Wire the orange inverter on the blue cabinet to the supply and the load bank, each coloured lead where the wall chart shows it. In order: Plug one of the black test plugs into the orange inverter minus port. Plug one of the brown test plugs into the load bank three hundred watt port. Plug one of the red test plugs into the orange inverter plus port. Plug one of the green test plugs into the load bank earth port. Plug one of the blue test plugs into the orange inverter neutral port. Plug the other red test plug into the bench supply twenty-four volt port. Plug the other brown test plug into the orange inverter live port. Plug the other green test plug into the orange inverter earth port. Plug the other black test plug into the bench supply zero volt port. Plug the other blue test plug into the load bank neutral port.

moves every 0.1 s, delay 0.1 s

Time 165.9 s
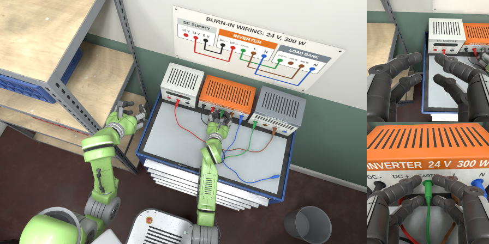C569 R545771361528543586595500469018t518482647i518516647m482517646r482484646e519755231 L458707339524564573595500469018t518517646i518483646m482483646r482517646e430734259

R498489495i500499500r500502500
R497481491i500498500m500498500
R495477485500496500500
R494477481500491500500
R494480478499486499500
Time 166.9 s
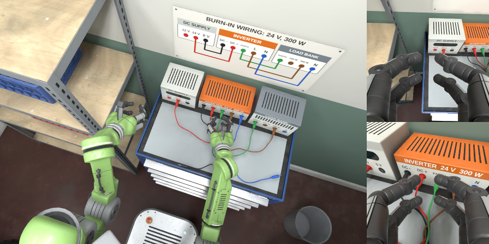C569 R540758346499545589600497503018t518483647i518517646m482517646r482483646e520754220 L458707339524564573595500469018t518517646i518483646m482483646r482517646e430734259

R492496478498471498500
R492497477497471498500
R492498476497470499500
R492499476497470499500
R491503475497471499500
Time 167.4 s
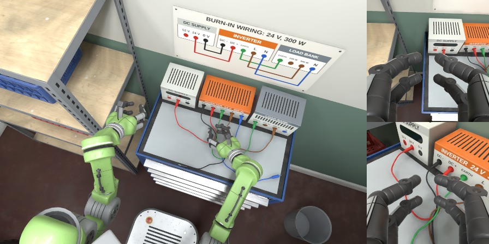C569 R534757335458549576586495550018t518483647i518517646m482517646r482483646e525751223 L458707339524564573595500469018t518517646i518483646m482483646r482517646e430734259

R491505475497471498500
R490508474497470498500
R490510473497470498500
R490513473497471499500
R490514473497471499500
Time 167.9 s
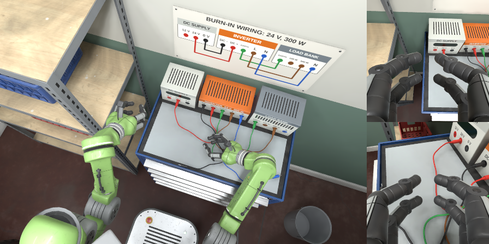C569 R529760321429554545551496586018t518483647i518517646m482517646r482483646e532745231 L458707339524564573595500469018t518517646i518483646m482483646r482517646e430734259

R490514474497472498500
R490515476498474498500e505484516
R491516479498478498500
R492517483498482499500
R494517487498487499500
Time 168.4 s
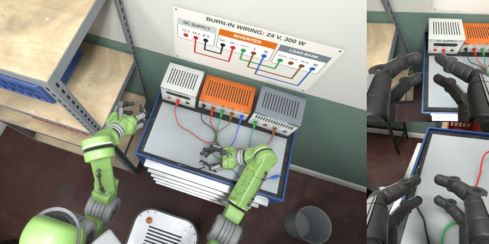C569 R524768308418557508508498600018t518483647i518517646m482517646r482483646e535738237 L458707339524564573595500469018t518517646i518483646m482483646r482517646e430734259

R495518490499491499500
R498520494499495499500e501499505
R498519498e501503505
R494511505
R489505510
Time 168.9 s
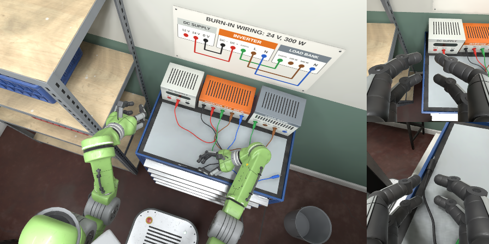C569 R522777304418557495494500600018t518483647i518517646m482517646r482483646e535733240 L458707339524564573595500469018t518517646i518483646m482483646r482517646e430734259

R487500513
R487500512
R487500511m500501501
R489499509
R493493504m500502501
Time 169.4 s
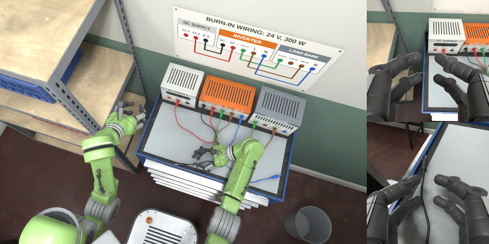C569 R516778310418558495494501600018t518483647i518517646m482516646r482483646e534736244 L458707339524564573595500469018t518517646i518483646m482483646r482517646e430734259

R496487499501500501500
R497483494500498503500m500501500
R496484492500497506500
R494485490499496508500
R493487489499495509500
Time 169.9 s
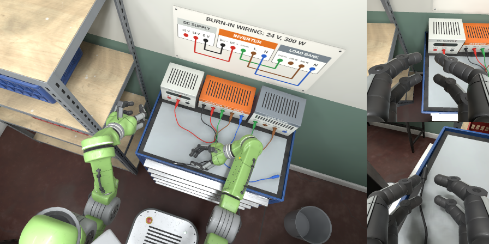C569 R513773310416554493492500600018t518483647i518517646m482517647r482483646e533732244 L458707339524564573595500469018t518517646i518483646m482483646r482517646e430734259

R495491493499496506500
hold
R499499499
hold
hold
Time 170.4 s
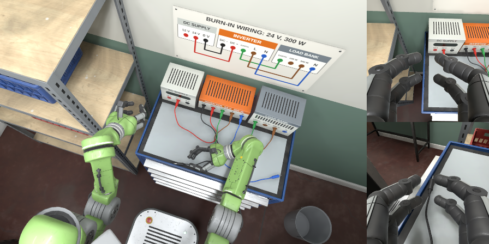C569 R511769307413547488487500599018t518483647i518517646m482517647r482483646e534728245 L458707339524564573595500469018t518517646i518483646m482483646r482517646e430734259

hold
R499499498
hold
hold
R499500499
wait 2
R490504500494498500500e499501509
R481508502488497501500e497500517
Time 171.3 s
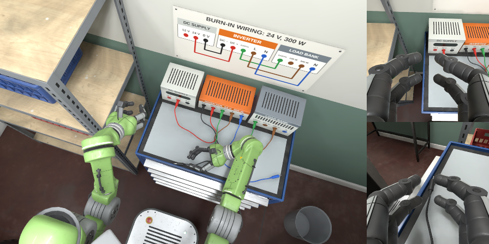C569 R511769307413547488487500599018t518483647i518517646m482517647r482483646e534728245 L458707339524564573595500469018t518517646i518483646m482483646r482517646e430734259

R476510503485496501500e496500521
R478511503486497500500e496500520
R481512501489497500500
R485512500493498500500
R491508501501499501500
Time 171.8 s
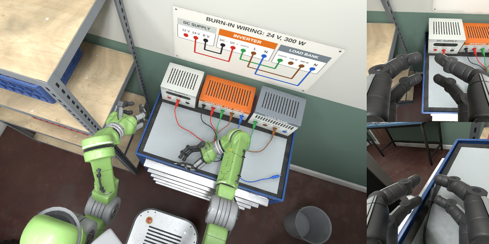C569 R501775308413542473481522596018t518483647i518517646m482517647r482483646e532728254 L458707339524564573595500469018t518517646i518483646m482483646r482517646e430734259

R497504503508500502500
R500502503512501502500
R500503504513501502500
R500504503513500502500
R500506503512500502500r500506499
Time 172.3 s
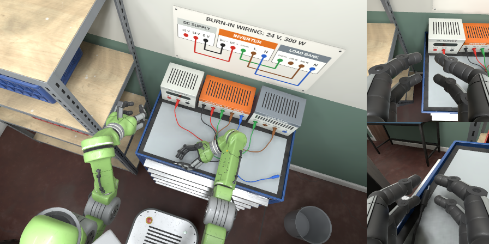C569 R499777310412542477480511597018t518483647i518517646m482517647r482478647e531734253 L458707339524564573595500469018t518517646i518483646m482483646r482517646e430734259

R500508502507500502500r500510498
Rr500514498
Rr500517497
R500509500r500519496
R500508500r500521496
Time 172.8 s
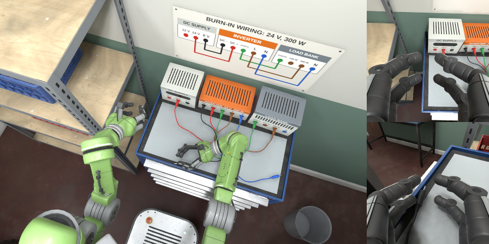C569 R499776311411541481480501598018t518483647i518517646m482517647r482472648e531736252 L458706338524564573595500469018t518517646i518483646m482483646r482517646e430734259

R502502500503500498500r500519495
R505491499504500496500r500501500
R508491494504500492500m500499500r500495501
R509495492504499489500r500493502
R509499492504499488500r500494501e497494493
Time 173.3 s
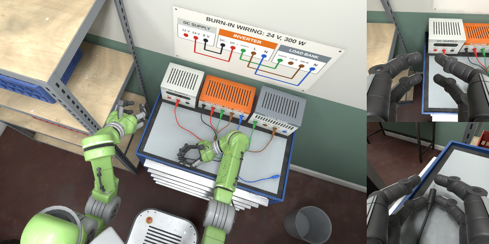C569 R501777311414547482480499598018t518483647i518517646m482518647r482489645e530736249 L458707340524564573595500469018t518517646i518483646m482483646r482517646e430734259

R508502494503499489500e497493494
R507504496503499490500e497495495
R506507497502499491500e497499495
R504509497e498502497
R502509499e500503500
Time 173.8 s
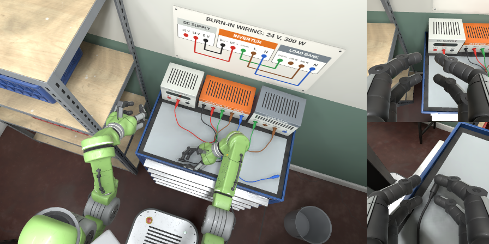C569 R506778309424564484478498598018t518483647i518517646m482517647r482483646e529734245 L458707339524564573595500469018t518517646i518483646m482483646r482517646e430734258

R504509503500503500500r500500501e503504503
R508509509499506502500
R512509512499507503500m500501500
R514510514499507503500
R514510514500508503500r500507500
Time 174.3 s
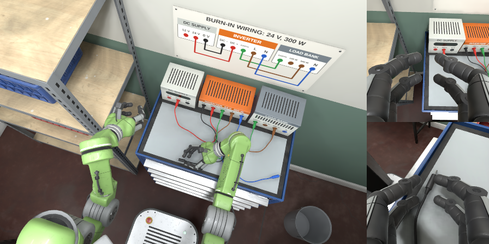C569 R507778311423562489485498599018t518483647i518517646m482517647r482478647e530734247 L457706338524563573595500469018t518517646i518483646m482483646r482517646e430734259

R513508511501508503500r500509499
R509501502501504503500r500513498
R505492493501499505500r500516497
R503483487502497509500r500513497
R503479483501496511500r500502499e505490496
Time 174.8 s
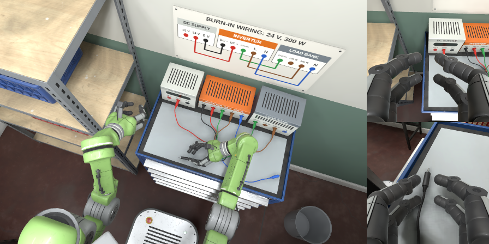C569 R512777315418557495494499600018t518483647i518517646m482517647r482484647e533734247 L458707339524564573595500469018t518517646i518483646m482483646r482517646e430734259

R501485486501496508500r500496500
R499493492500498504500r500495501
Rr500496501
hold
hold
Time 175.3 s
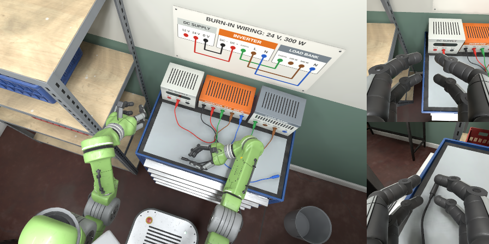C569 R512771310412548492490498599018t518483647i518517646m482517647r482484646e534731246 L458706339524564573595500469018t518517646i518483646m482483646r482517646e430734258

R500500500
R498500499500503500500
R495501499500508501500
R492503499500513502500
R491503500500514502500
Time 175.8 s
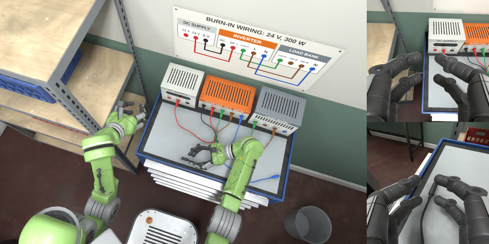C569 R512772310412547496495498600018t518483647i518517646m482517647r482483647e534732243 L458707339524564573595500469018t518517646i518483646m482483646r482517646e430734258

R491503500500514502500
R491503501500514502500
R491504500500514502500
R492504500500513502500
R492506500500511502500
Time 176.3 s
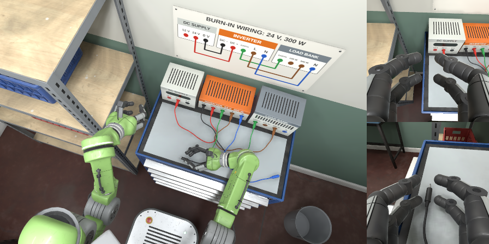C569 R507773312412544518519499598018t518483647i518517646m482517647r482483647e528740231 L458707339524564573595500469018t518517646i518483646m482483646r482517646e430734258

R493508500500508502500
R494508500500505501500
R497507501
R499506502
R501506502
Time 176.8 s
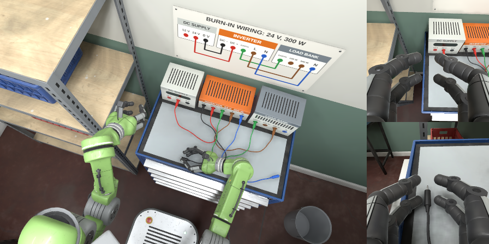C569 R504777313414543529532499595018t518483647i518517646m482517647r482483647e525743225 L458707339524564573595500469018t518517646i518483646m482483646r482517646e430734259

R501505501
hold
hold
Rt500503500i500498500m500497500r500504500
Rt500505500i500496500m500495500r500505500
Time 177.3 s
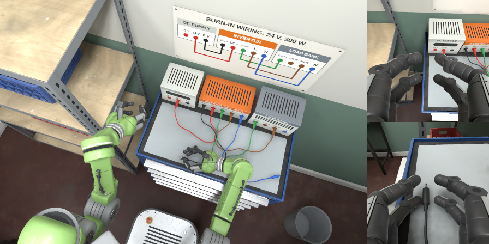C569 R504778313414542529532499595018t518483647i518517646m482517647r482482647e525744226 L458707339524564573595500469018t518517646i518483646m482483646r482517646e430734258

R500502499500500500500t500505500i500496500r500506500
Rt500505500i500495500m500495500r500507499
R499502499t500505500i500495500m500495500r500508499
Rt500505500i500495500m500495500r500508499
Rt500505500i500495500m500498500r500505499
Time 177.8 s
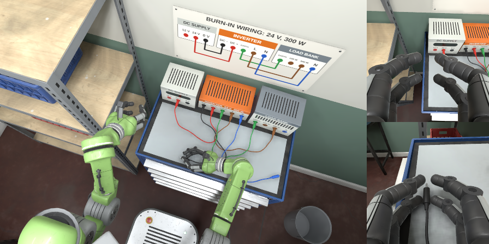C569 R505778313414542529532500595005t518490647i518511646m482511647r482484648e525744226 L458707339524564573595500469018t518517646i518483646m482483646r482517646e430734259

Rt500504500i500495500m500500499r500502499
Rt500497500i500501500m500499499r500506498
Rr500508498
Rr500509498
Rr500510498
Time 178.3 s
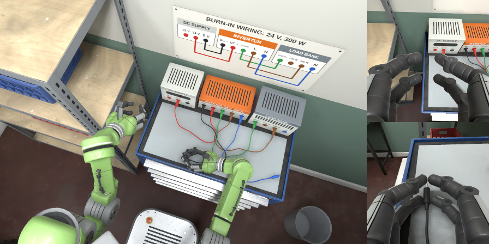C569 R505778313414542529532500595001t518492647i518509647m482511647r482485648e525744226 L458707339524564573595500469018t518517646i518483646m482483646r482517646e430734259

Rm500498499r500510497
Rm500497499r500510497
R499499500r500511497
R499491499m500496499r500511496
R500482499m500495499r500510496
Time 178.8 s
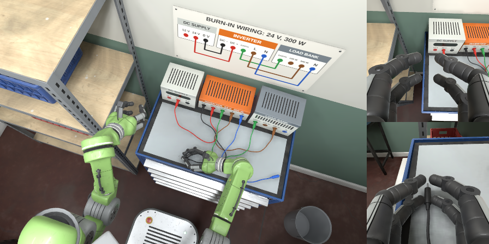C569 R504778313414542529532500595003t518491647i518510647m482512647r482488648e525744226 L458707339524564573595500469018t518517646i518483646m482483646r482517646e430734259

R500476499m500493498r500509496
R499477498r500509496
R499485498m500491497
Rm500490497
Rm500489496
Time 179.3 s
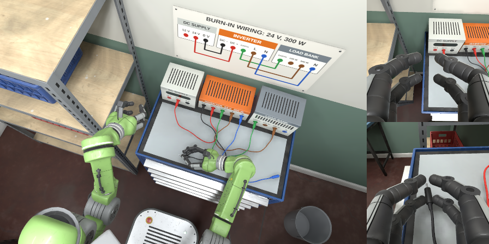C569 R504769313414542529532499595003t518491647i518510647m482514648r482490647e525741225 L458707339524564573595500469018t518517646i518483646m482483646r482517646e430734258

Rm500489496
Rm500488496r500509496
Rm500488495
Rm500487495
Rr500510496
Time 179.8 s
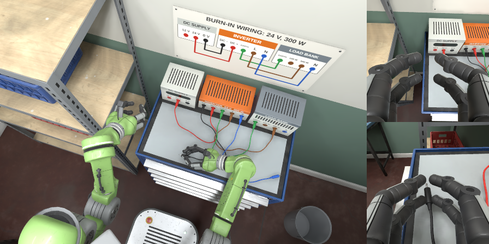C569 R505769313414542529532500595003t518491647i518510647m482513648r482489647e525741225 L458707339524564573595500469018t518517646i518483646m482483646r482517646e430734259

R499497505500507500500m500487495
R498495514500517500500m500487494
R498494519500524500500m500486494r500511495
R498493520500526500500
R498492520500526500500m500486494r500512495
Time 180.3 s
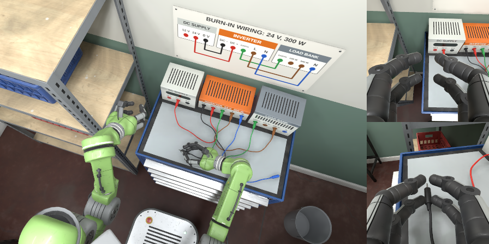C569 R504768319421542544549500587003t518490647i518510647m482512647r482489647e522742220 L458707339524564573595500469018t518517646i518483646m482483646r482517646e430734258

R498493520501526500500
R498493521501526500500m500485494
R498493521501526500500r500513495e493505481
R498492521501527500500e495505485
R498493520500527500500m500485493r500514494e498502489
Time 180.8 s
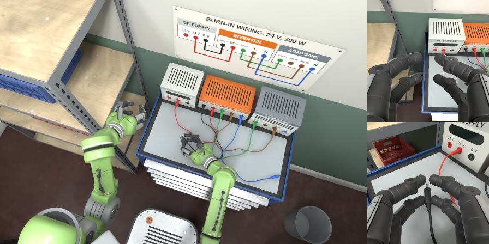C569 R504765331448542574582500558003t518490647i518510647m482511647r482488647e517744210 L458707339524564573595500469018t518517646i518483646m482483646r482517646e430734259

R498491521501527499500e499499496
R497492521501526499500m500484493e500499504
R496493522501526500500r500515494e499499512
R495494523501526500500r500515493e497498520
R494496524501526500500m500484493r500516493e493500528
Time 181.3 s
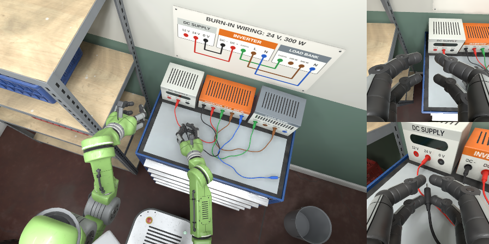C569 R504762342485543589599500516003t518490647i518510647m482511647r482488647e516744210 L458707339524564573595500469018t518517646i518483646m482483646r482517646e430734259

R493499526501526500500
R493503526501525500500m500483493
R493505526501523499500r500517493
R494509524500520499500m500483492
R495511523500517500500r500517492
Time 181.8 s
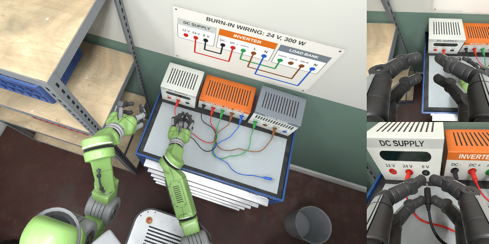C569 R502763356524542588597500474003t518490647i518510647m482511647r482489647e510745228 L458707339524564573595500469018t518517646i518483646m482483646r482517646e430734259

R498514519500511500500m500482492
R501516515501505500500r500518492
R502513508
hold
Rr500519492
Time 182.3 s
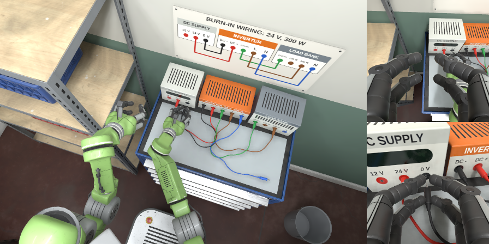C569 R501770365538542583591500458003t518490647i518510647m482511647r482489647e504744241 L458707339524564573595500469018t518517646i518483646m482483646r482517646e430734259

R501499498m500481491r500519491
hold
hold
Rr500520491
R501500500
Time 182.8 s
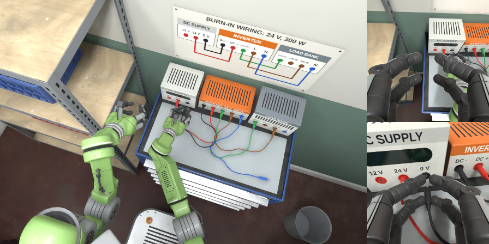C569 R502770365538541583591500458003t518490647i518510647m482511647r482489647e504745241 L458707339524564573595500469018t518517646i518483646m482483646r482517646e430734259

hold
R501499499m500480490r500520490
Rr500521490
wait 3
Rm500479490r500522490
R501499500499499500500r500522489
R503500503498496500500
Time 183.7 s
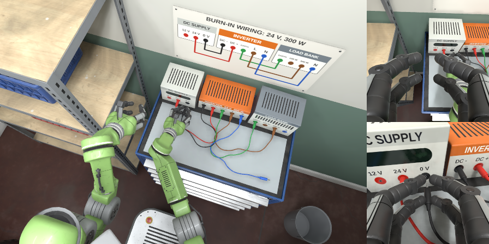C569 R502770365538541583591500458003t518490647i518510647m482511647r482489647e505745241 L458707339524564573595500469018t518517646i518483646m482483646r482517646e430734259

R504499507499495500500
R504499508499496501500m500479489
R504499508500498500500m500478489r500523489
R503499508501500500500
R503500507503500499500
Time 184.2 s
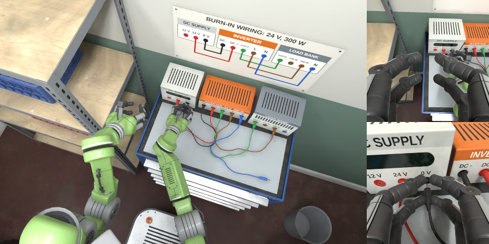C569 R503770369533543584593500464003t518490647i518510647m482511647r482489647e506744243 L458707339524564573595500469018t518517646i518483646m482483646r482517646e430734259

R502499507505500499500r500523488
R503500505506500498500
R502498505506500498500r500524488
R502500503504500499500t500495500i500504500m500482490r500519490
R501498501t500490500i500510500m500488491r500513491
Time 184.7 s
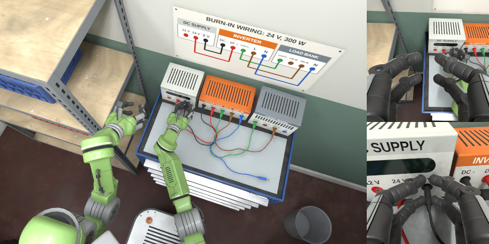C569 R504770372534537587593500463003t518490647i518510647m482511647r482489647e505745244 L458707339524564573595500469018t518517646i518483646m482483646r482517646e430734259

R501499499m500490491r500511491
Rm500491493r500509493
Rm500492494r500507494
Rm500493496r500506496
Rm500494497r500504497
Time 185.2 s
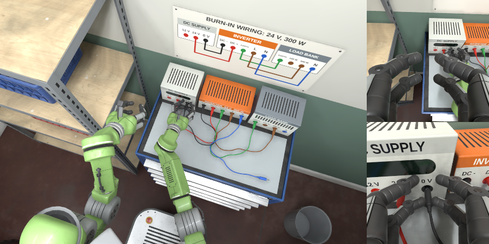C569 R505770373534535587593500463023t518481647i518519647m482512643r482489643e506746244 L458707340524564573595500469018t518517646i518483646m482483646r482517646e430734259

Rm500496499r500503499
Rm500497500r500502500
Rm500499501r500500501
Rm500500501r500499502
Rm500501501r500498502
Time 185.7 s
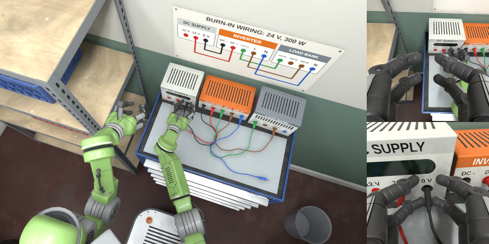C569 R504770372534535587593500463023t518481647i518520647m482512644r482488643e506746244 L458707339524564573595500469018t518517646i518483646m482483646r482517646e430734259

Rm500502501r500497502
Rm500504502r500495502
Rm500505502r500495502
Rm500505501r500496501
hold
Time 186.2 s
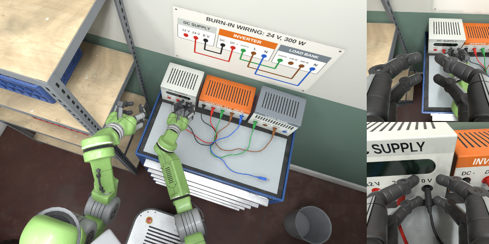C569 R504770372534535587593500463023t518481647i518520647m482516646r482483646e506746244 L458707339524564573595500469018t518517646i518483646m482483646r482517646e430734259

hold
hold
hold
R499501493496497501500
R498503487492495502500t500503500i500497500m500498500r500503500
R499502489494496502500t500503499i500496499m500497499r500504499
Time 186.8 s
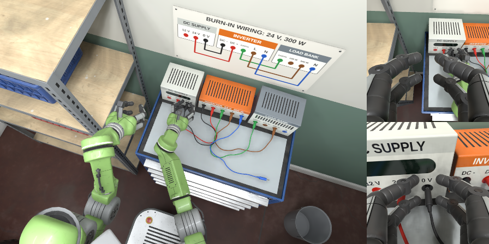C569 R504770372533537587594500465023t518481647i518520647m482519646r482481647e506746243 L458707339524564573595500469018t518517646i518483646m482483646r482517646e430734259

Rt500510497i500486495m500487496r500514495
R500499498500499500500t500501500i500499500m500500501r500501500
Rt500505499i500492498m500493498r500508498
Rt500497501i500505502m500504502r500495502
hold
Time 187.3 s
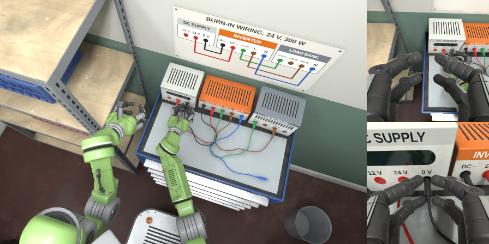C569 R504771369529542586595500469009t518487646i518512645m482513645r482488645e507745240 L458707339524564573595500469018t518517646i518483646m482483646r482517646e430734259

Rt500502501i500499502m500499502r500501502
Rt500503501i500497501r500503501
Rt500504500m500495500r500504500
Rt500505500i500495500m500495500r500505500
Rt500505500i500495500m500495500r500505500
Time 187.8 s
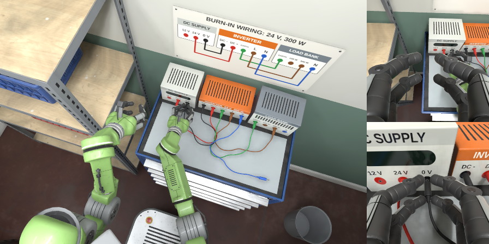C569 R504771369529542586595500469006t518489647i518511647m482512647r482489647e507745240 L458707339524564573595500469018t518517646i518483646m482483646r482517646e430734259

Rt500504500i500495500m500499500r500501500
R500499500t500502499i500496498m500494498r500505498
Rt500512494i500482491m500479490r500520490
R499499502499500497500t500522487i500469480m500466479r500534479
R499499505497500491500t500528481i500461470m500457468r500542468
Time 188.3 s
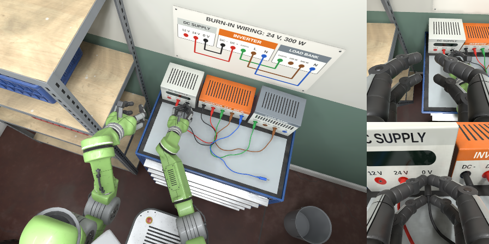C569 R503771369529542586595500469000t518494646i518506646m482509647r482491647e507745241 L458707339524564573595500469018t518517646i518483646m482483646r482517646e430734259

R499499506495500485500m500458469r500542469
R499500506494500483500i500462471
R500500506497500490500
R503500506502500504500
R506500506506500514500
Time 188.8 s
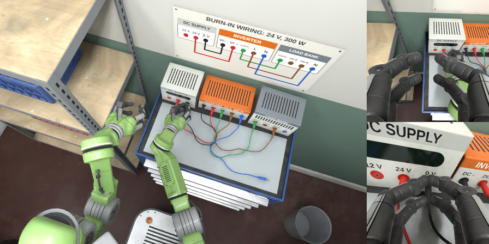C569 R502771370537542583593478470000t518496645i518505645m482509646r482492646e504743245 L458707339524564573595500469018t518517646i518483646m482483646r482517646e430734259

R508499506507500519500e509500495
R508499507507500519500e509500495
R508501506507500519500e509502495
Re505503498
R502500507500500497500
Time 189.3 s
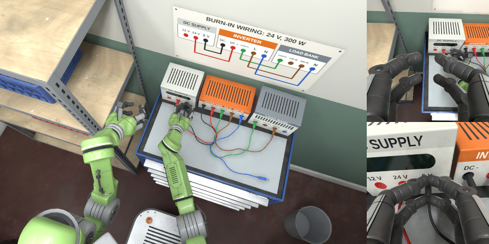C569 R504771371525543587595508469000t518496645i518505645m482508646r482492646e508744242 L458707339524564573595500469018t518517646i518483646m482483646r482517646e430734259

R500499505498500489500
R499499502498500490500
R500499500
hold
R501499500
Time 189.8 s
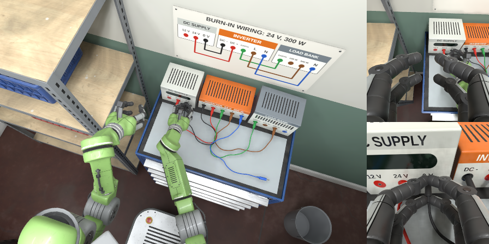C569 R504771371528543586595500469000t518496645i518505645m482508646r482492646e507744243 L458707339524564573595500469018t518517646i518483646m482483646r482517646e430734259

hold
hold
R500500499t500523485i500466475m500462474r500538474
R500500498t500509494i500483489m500479488r500520488
Rt500492500i500506499m500502498r500497498
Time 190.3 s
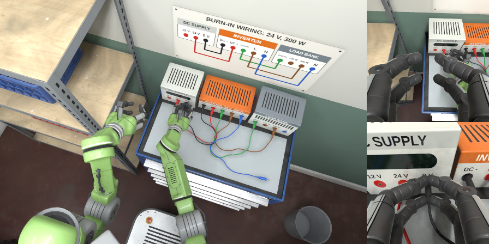C569 R504771371528542586595500469000t518495645i518505645m482508646r482492646e507744243 L458707339524564573595500469018t518517646i518483646m482483646r482517646e430734259

R500499498t500486501i500515501m500511500r500489500
Rm500512501r500488501
R499496497t500496502i500507502m500507502r500493502
R498488494t500500501i500501501m500501501r500499501
R498479490
